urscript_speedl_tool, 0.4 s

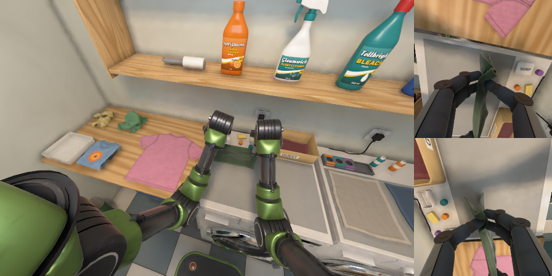R 232 574 453, 2 100 6, -31 6 -95, 0, tips 0 -6 141, 12 9 144, -12 8 144. L 67 574 493, 1 100 6, 17 -6 98, 1, tips 0 8 141, 12 -11 145, -12 -9 145. Base. Camera 756, 0 73 69, 100 0 0

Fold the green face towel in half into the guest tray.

speedl(in_tool([0.004, -0.042, -0.064, 0.30, -0.03, 0.04]), a=5) # right
rq_move(255) # right
set_thumb([0.000, 0.000, 0.000]) # right
set_index([0.000, 0.000, 0.000]) # right
set_middle([0.000, 0.000, 0.000]) # right
speedl(in_tool([-0.008, 0.048, -0.064, -0.30, -0.03, 0.03]), a=5) # left
rq_move(255) # left
set_thumb([0.000, 0.000, 0.000]) # left
set_index([0.000, 0.000, 0.000]) # left
set_middle([0.000, 0.000, 0.000]) # left
set_base([0.000, 0.000, 0.000])
